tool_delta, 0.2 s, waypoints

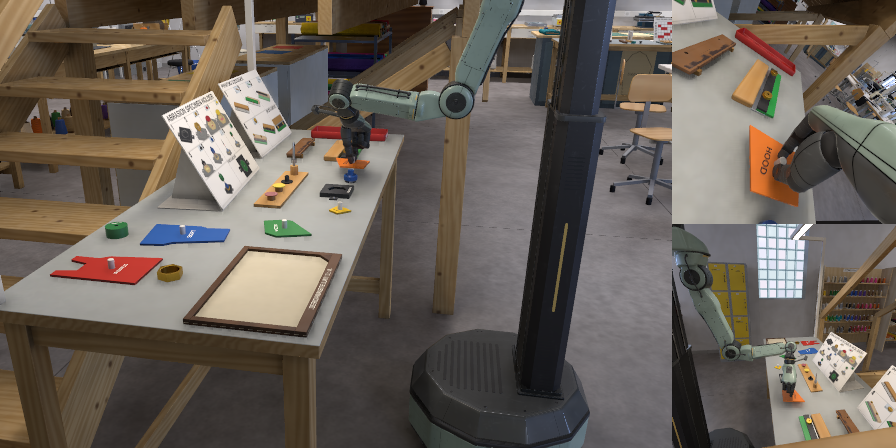R 59 528 1965, 2 100 1, 44 -1 90, 1, tips 20 42 148, 21 70 150, 8 55 76, -14 51 67. Base. Camera 585, 0 36 93, 100 0 0

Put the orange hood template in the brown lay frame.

R499501453501500500499t501508498i501492497m500500500r500500500
